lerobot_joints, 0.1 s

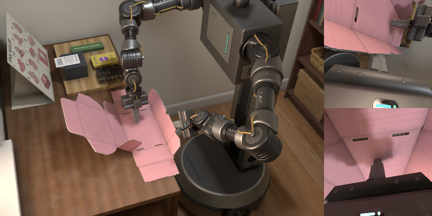R joints 87 1 -107 82 -57 0 76, 517 50 797, 3 26 -97, -100 -8 -5, 0. L joints 77 63 -119 136 -7 -21 -42, 384 169 837, 33 -70 -63, 0 -67 74, 0. Torso joints 685. Base. Camera 871 1309 2096, -26 -68 -69, -94 34 2
{"right_j1.pos": 87.3, "right_j2.pos": 1.0, "right_j3.pos": -107.5, "right_j4.pos": 82.1, "right_j5.pos": -57.4, "right_j6.pos": 0.5, "right_j7.pos": 76.3, "right_grip.pos": 0, "left_j1.pos": 76.7, "left_j2.pos": 63.0, "left_j3.pos": -118.9, "left_j4.pos": 135.7, "left_j5.pos": -7.5, "left_j6.pos": -21.0, "left_j7.pos": -42.1, "left_grip.pos": 0, "t1.pos": 684.6, "forward.pos": 0.0, "left.pos": 0.0, "turn_left.pos": 0.0}

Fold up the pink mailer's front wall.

{"right_j1.pos": 86.6, "right_j2.pos": 0.8, "right_j3.pos": -108.0, "right_j4.pos": 81.1, "right_j5.pos": -57.1, "right_j6.pos": 0.6, "right_j7.pos": 75.5, "right_grip.pos": 0, "left_j1.pos": 84.2, "left_j2.pos": 59.7, "left_j3.pos": -119.8, "left_j4.pos": 133.0, "left_j5.pos": -12.5, "left_j6.pos": -19.5, "left_j7.pos": -34.9, "left_grip.pos": 0, "t1.pos": 683.3, "forward.pos": -0.1, "left.pos": 0.0, "turn_left.pos": 0.0}
